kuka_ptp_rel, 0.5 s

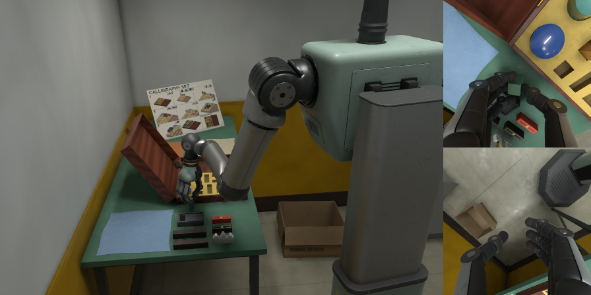R joints 86 47 -110 106 -68 -9 8, 470 -246 157, 0 0 -100, -77 64 0, 30, tips 0 -25 145, 23 23 147, 0 23 146, -23 23 146. L joints 11 15 0 83 53 -101 62, 482 427 57, -5 10 -99, 47 -87 -11, 17, tips 0 14 144, 23 -9 145, 0 -20 148, -23 -7 144. Torso joints 890. Base. Camera -769 545 858, 89 -18 -42, -22 -98 -4

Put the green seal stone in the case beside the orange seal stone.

R: PTP_REL {A1 0.00, A2 -0.02, A3 0.00, A4 -0.11, A5 0.01, A6 0.07, A7 -0.09}
R: GRIP(30.1)
L: PTP_REL {A1 1.18, A2 5.95, A3 -6.86, A4 5.45, A5 0.25, A6 -7.98, A7 0.26}
L: GRIP(2.1)
